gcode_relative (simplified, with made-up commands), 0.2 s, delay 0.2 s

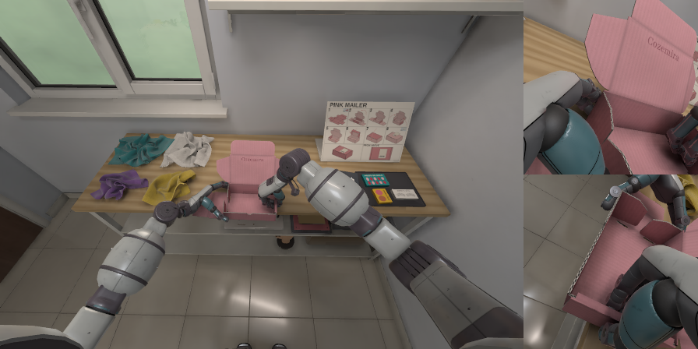R 583 -46 792, -3 -26 -97, 11 96 -26, 5, tips 22 44 152, 30 68 153, 6 71 152. L 589 152 792, -2 -88 -47, -100 3 -1, 119, tips 22 23 147, 30 -143 145, 6 -138 150. Base. Head 1 50. Camera 140 2 1515, 64 1 -76, 2 -100 0

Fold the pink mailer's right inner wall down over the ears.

T1 G91 G1 X-0.8 Y-0.2 Z5.5 A6.2 B-0.6 C-0.1 S0.0
T1 M100 (thumb) -1.2 -18.4 7.0
T1 M100 (index) 1.2 9.5 3.5
T1 M100 (middle) -0.4 3.6 1.3
